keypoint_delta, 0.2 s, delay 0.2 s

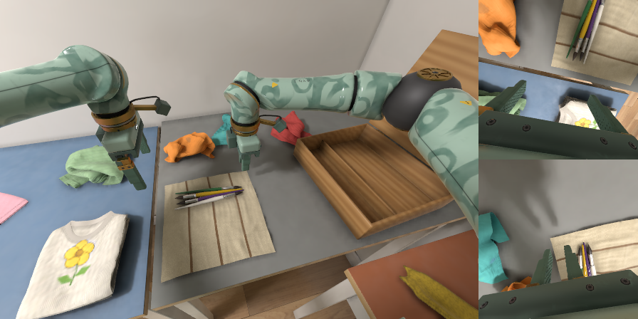R 14 398 375, 0 100 1, 23 1 -97, 22. L -231 334 306, 0 100 -1, 25 -1 -97, 110. Base. Head -14 46. Camera 457, 0 72 70, 100 0 0

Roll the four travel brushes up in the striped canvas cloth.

R500500500 L507520502491501535510499468 B500500500 E501500
